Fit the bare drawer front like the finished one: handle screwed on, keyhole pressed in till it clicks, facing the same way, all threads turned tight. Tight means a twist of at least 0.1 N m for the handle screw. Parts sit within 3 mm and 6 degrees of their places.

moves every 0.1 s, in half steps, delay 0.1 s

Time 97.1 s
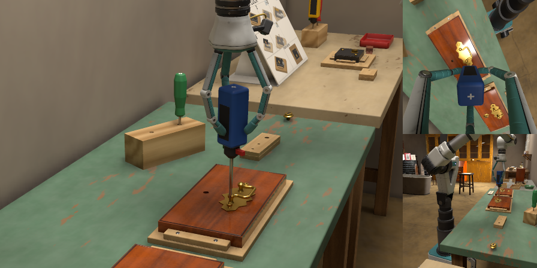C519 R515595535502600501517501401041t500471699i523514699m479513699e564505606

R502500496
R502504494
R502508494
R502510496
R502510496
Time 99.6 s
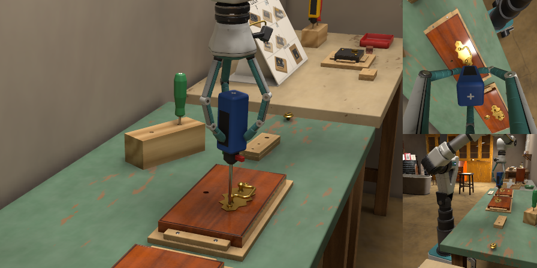C519 R515598535502600501516501401041t500472698i524514699m480513698e563506605

R502508498
hold
hold
hold
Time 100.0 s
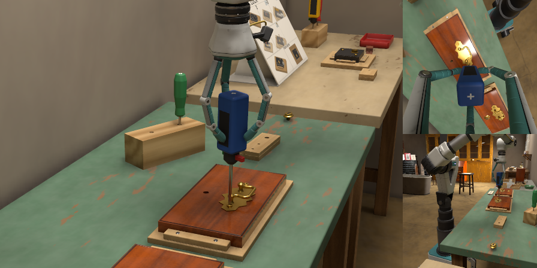C519 R515598535502600501516501401041t500472698i524514699m480513698e563506605

hold
hold
hold
hold
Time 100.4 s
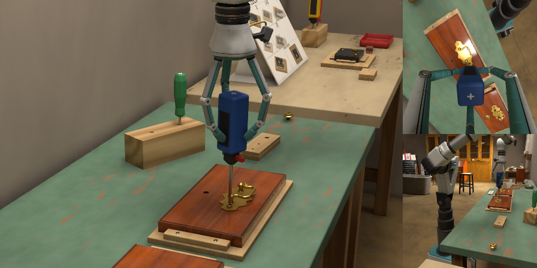C519 R515598535502600501516501401041t500472698i524514699m480513698e563506605

Rm525483490
R502506498
hold
hold
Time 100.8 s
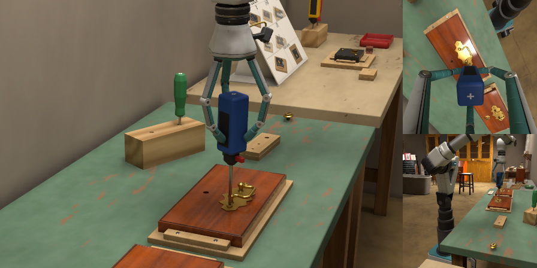C519 R515598535502600501516501401041t500471698i524514699m479513698e563506605

hold
hold
hold
R500504500
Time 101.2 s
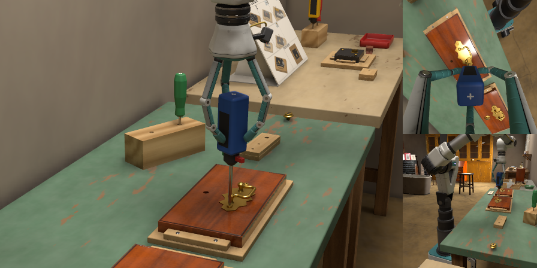C519 R515598535502600501516501401041t500471698i524514699m479513698e563506605

hold
hold
R502504498500502500500
hold
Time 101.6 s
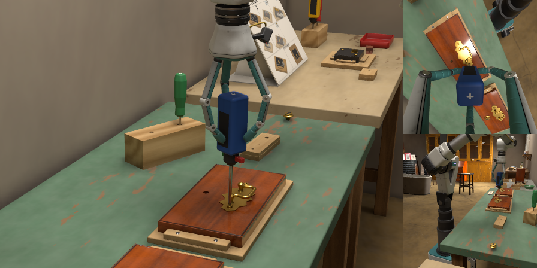C519 R515598535502600501516501401041t500471698i524514699m479513698e563506605

hold
hold
Ri468478486m526485491
hold
